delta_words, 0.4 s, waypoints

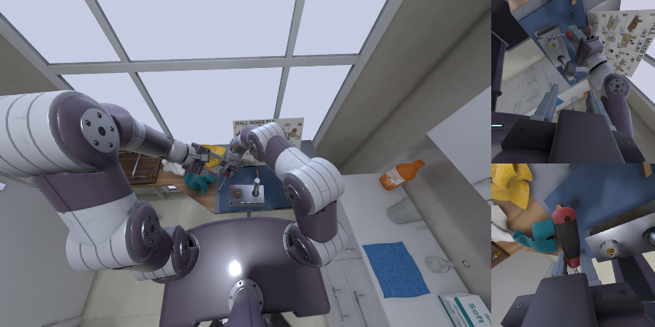R -93 760 420, -28 96 -7, 91 24 -34, 27. L -115 542 335, 55 81 21, 38 -47 79, 54. Base. Camera 932, 0 84 54, 100 0 0

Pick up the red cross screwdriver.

R right 13 up 41 near 9 tipaway 12 ccw 27 tipleft 8 close 11 L left 3 up 33 away 22 tipnear 14 ccw 22 tipright 12 B500500500
